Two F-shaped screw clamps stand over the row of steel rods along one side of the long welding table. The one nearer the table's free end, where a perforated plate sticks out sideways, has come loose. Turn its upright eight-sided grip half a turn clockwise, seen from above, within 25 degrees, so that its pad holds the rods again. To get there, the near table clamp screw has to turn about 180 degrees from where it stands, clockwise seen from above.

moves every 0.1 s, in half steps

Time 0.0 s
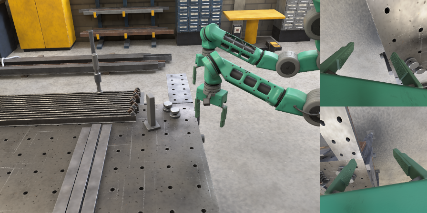C530 R550669596493599491599508513104e639634571 L543669509499600505420497560104e626628465

hold
R500496500 L500496500
R500484500e500484500 L500486500e500484500
R500470500e500470500 L500470500e500470500
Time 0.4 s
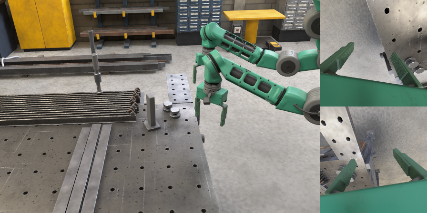C530 R550666596493599491599508513104e639633571 L543666509499600505420497560104e626627465

R498456500e500460500 L500456500e500460500
R500452500e498456500 L500450500e500456500
R500448500e498452500 L500448500e498452500
R500452500e500452500 L500452500e500452500
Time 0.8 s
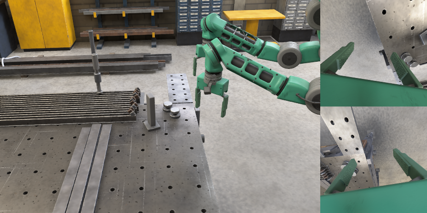C530 R550657596493599491599508513104e639623571 L543657509499600505420497560104e625617465

R500456500e500454500 L500458500e500454500
R500458500e500456500 L500458500e500456500
R500458500e500458500 L500458500e500458500
R500458500e500458500 L500456500e500458500
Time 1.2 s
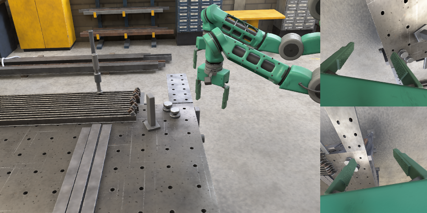C530 R550646596493599491599508513104e639613571 L543646509499600505420497560104e625607465

R500462500e502460500 L500460500e500460500
R502462500e502460500 L500462500e500460500
R500468500e502464500 L500470500e500464500
R500482500e502478500 L500482500e502476500
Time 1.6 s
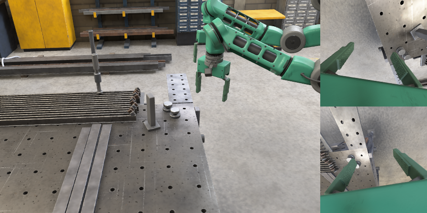C530 R550639596493599491599508513104e639605571 L543639509499600505420497560104e625599465

hold
hold
L500500500
hold
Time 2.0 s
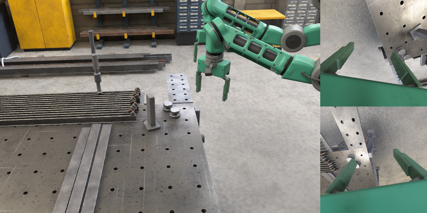C530 R550639596493599491599508513104e639604571 L543639509499600505420497560104e626598464

hold
B500499502
B500497508
B499495516
B499492524
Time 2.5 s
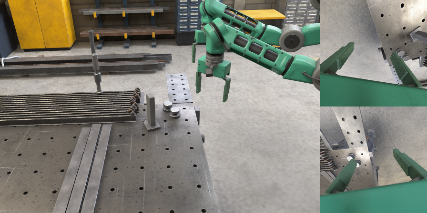C530 R547639594494599491598508516104e638604571 L543639506499600505418497557104e627598465

B499489533
B499486541
B499483548
B498481555
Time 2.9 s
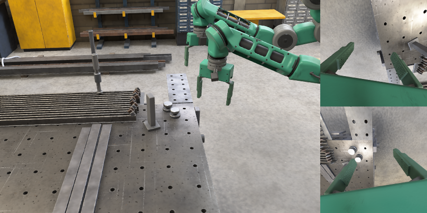C530 R538639586495599490596508527104e630604574 L544639499499600505412497548104e632598467

B498479561
B499478566
B499475572
B499474576
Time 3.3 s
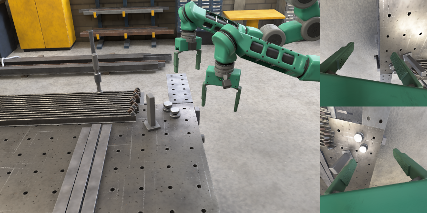C530 R523639567497599489588508547104e617604576 L548639484497600504404496527104e640598471

B498473579
B498472582
B499472582
B499472582
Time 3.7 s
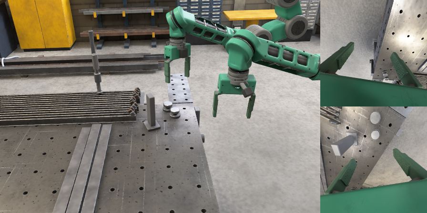C530 R513639547500599489576507565104e600604575 L555639470497600504400497506104e648598479

B499472583
B499473581
B499473580
B498474575
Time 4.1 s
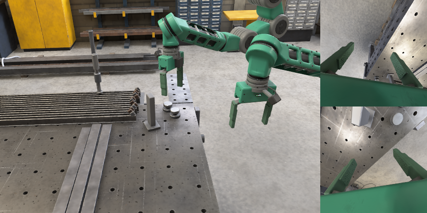C530 R506639518503599489555507583104e585604569 L567639456496600503402496478104e654598488

B498476571
B498477567
B499479562
B499481555
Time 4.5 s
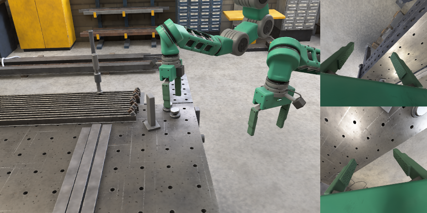C530 R506639499504599490539507592104e573604563 L577639449495600502408496462104e658598497

B499483549
B499486541
B499489534
B499492525
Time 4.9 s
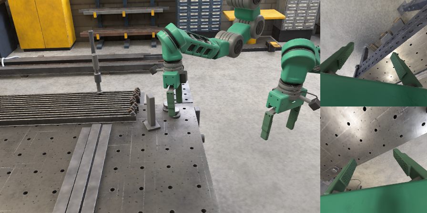C530 R508639484506599491526508596104e566604557 L586639444495600501414497449104e659598503

B500495517
B501497509
hold
hold
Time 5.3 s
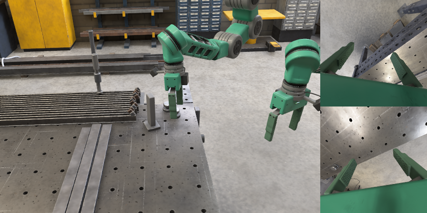C530 R509639481506599491524508597104e565604555 L587639443495600501415497447104e659598504

hold
hold
hold
R477494519501492506500
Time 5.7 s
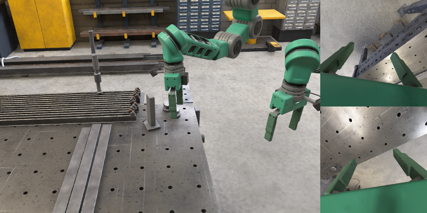C530 R508639482506599491523508597104e565604555 L587639443495600501415497447104e659598504

R454490537500482512500
R433486554501474516500
R423484564502468520500
R419480567502466520500
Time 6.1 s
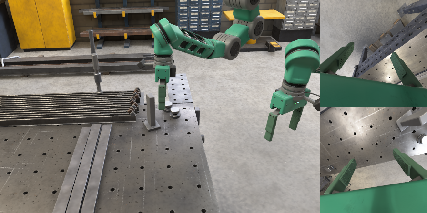C530 R494635494495599491502509600104e563606557 L587639443495600501415497447104e659598504

R418480569504466520500
R418480571504466520500
R418480573504466520500
R418480573505466517500
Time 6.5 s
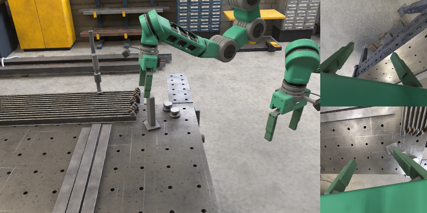C530 R476631509484598491475505597104e560609559 L587639443495600501415497447104e659598504

R420480573507464515500
R421480575507464515500
R421480577509464513500
R422482578510464510500
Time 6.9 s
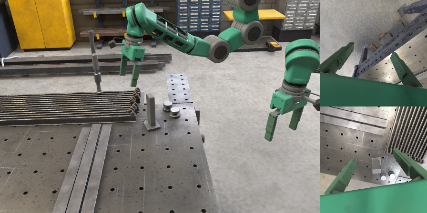C530 R459627525477597491450497587104e553610561 L588639443495600501415497447104e659598504

R422484580510464508500
R428486579511464506500
R430486581511462506500
R430486581511462504500
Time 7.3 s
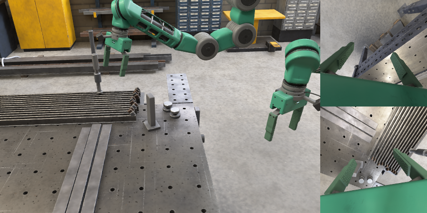C530 R443624543476597491428488569104e542608564 L587639443495600501415497447104e659598504

R431488585510462500500
R437488584510464498500
R441488583510464498500
R445490584511464496500
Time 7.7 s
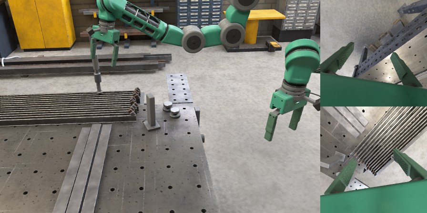C530 R430621561480598492412486546104e529601569 L587639443495600501415496447104e659598504

R445492586511464494500
R450494587511462492500
R454496588510462490500
R461498591510464488500
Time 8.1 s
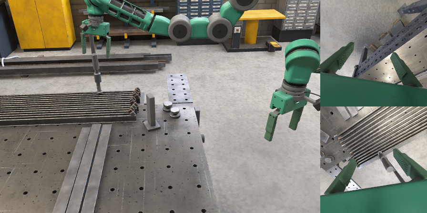C530 R419620580489599495402491519104e516591576 L587639443495600501415496447104e659598504

R465498590508466488500
R473500583508470488500
R481502569506476491500
R487504549505484493500
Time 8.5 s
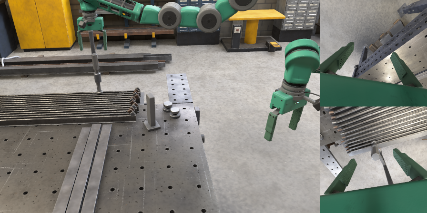C530 R414620597499600498400499498104e507579583 L587639443495600501415496447104e659598504

R492504534503490495500
R497502517504494499500
Re496518499
Re496518499
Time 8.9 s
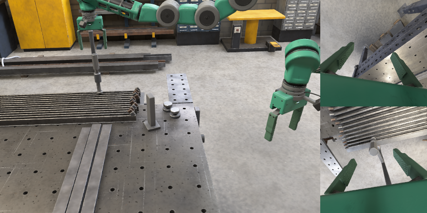C530 R414621600500600500400500494104e505577585 L588639443495600501415497447104e659598504

R500502498500500500500
hold
R500504498500500500460
R499524496500502500460
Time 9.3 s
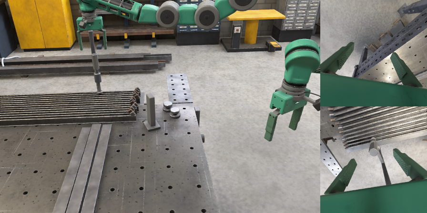C530 R413621600500600500400500494104e505578585 L587639443495600501415497447104e659598504

R499546494500504500460
R500562492
R501562494500502500500
R501550496500502500460
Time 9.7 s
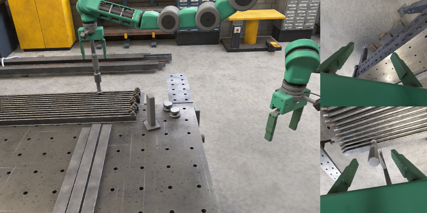C530 R413634599500600500400500496088e506583584 L588639443495600501415497447104e659598504

R500536498500500500460
R500522500500500500460
R498510500500500502460
R498502500500500502460
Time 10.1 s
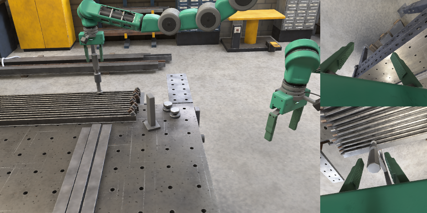C530 R413638599500600500400500496052e506585584 L587639443495600501415497447104e659598504

R500500500500500500460
R500500500500500500460
R500500500500500500461
hold
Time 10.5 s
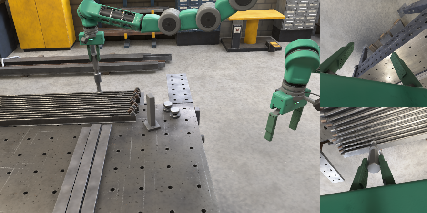C530 R413638599500600500400500496028e506585584 L587639443495600501415497447104e659598504

hold
R500500500500530500500e502504500
R500500500500562500500
R500500500500586500500
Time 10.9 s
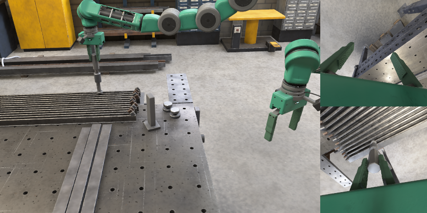C530 R413638599500600500403500526028e506585584 L587639443495600501415497447104e659598504

R500500500500604500500
R502500500500612500500
R502500500500612500500e504496499
R502500498500614500500
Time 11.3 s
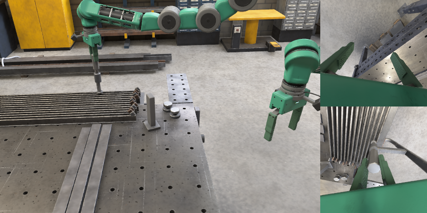C530 R413638599500600500443500582028e506583584 L587639443495600501415497447104e659598504

R502500498500614500500
R504500497500614500500
R504500497500614500500e506496499
R503500495500614500500
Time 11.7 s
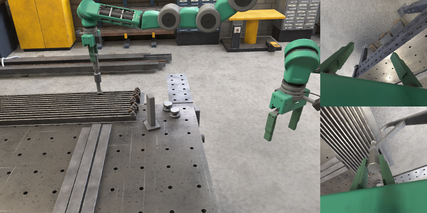C530 R413638599500600500522500598028e506581584 L587639443495600501415497447104e659598504

R503500495500614500500
R503500495500612500500
R503500493500612500500e506490497
R503500493500600500500
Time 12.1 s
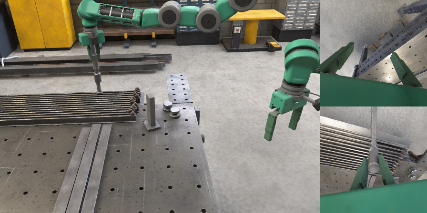C530 R413638600500600500587500550028e507578584 L587639443495600501415497447104e659598504

R503500493500584500500e502500498 Le500498500
R500500492500560500500
R500500492500538500500
R500500492500520500500
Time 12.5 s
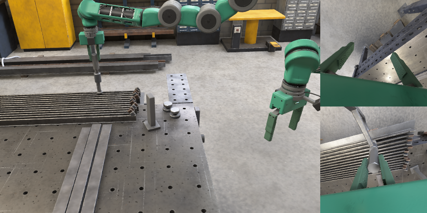C530 R413638600500600500600500504028e507577584 L587639443495600501415497447104e659598504

hold
hold
R500500492500500500536
hold
hold
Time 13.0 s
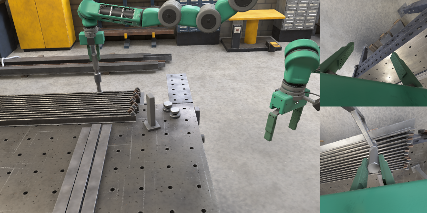C530 R413638600500600500600500503028e507577584 L587639443495600501415497447104e659598504

hold
hold
hold
hold
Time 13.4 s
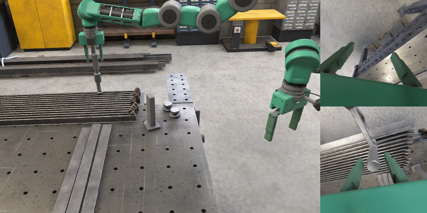C530 R413638598500600500600500503056e507577583 L588639443495600501415497447104e659598504

hold
R500494500
R500468500
R500438500500500502500
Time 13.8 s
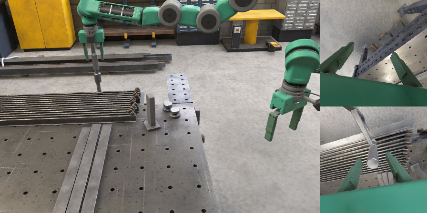C530 R414633598500600500600500503064e507576583 L588639443495600501415497447104e659598504

R502416500500500508500
R510416498501500514500
R524434497504500520500
R538454495504500522500
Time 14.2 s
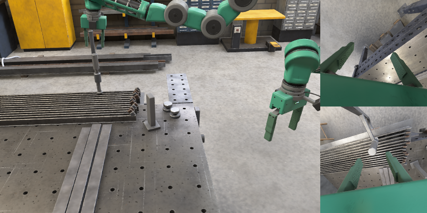C530 R417617598488599502599512503064e513576582 L587639443495600501415497447104e659598504

R547466493505500524500
R551476492503500524500
R545484491502500522500
R528494497
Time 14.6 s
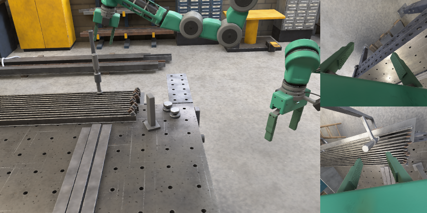C530 R427612596471596505596529504064e529589580 L588639443496600501415497447104e659598504

hold
R498498500500500500500
hold
hold
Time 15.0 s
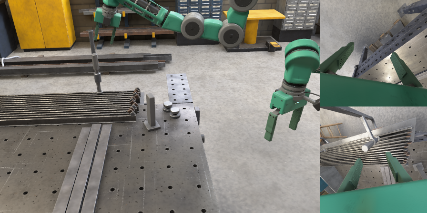C530 R427612596471596505596529504064e531590580 L588639443495600501415497447104e659598504

R500502500
hold
hold
hold
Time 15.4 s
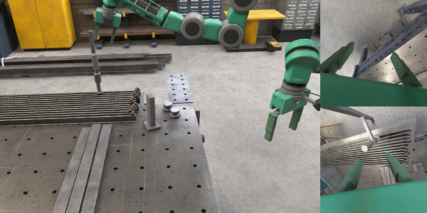C530 R427612596471596505596529504064e531590580 L587639443495600501415497447104e659598504

hold
hold
hold
hold
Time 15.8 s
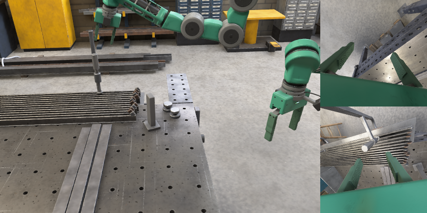C530 R427612596471596505596529504064e531590580 L587639443495600501415497447104e659598504

done
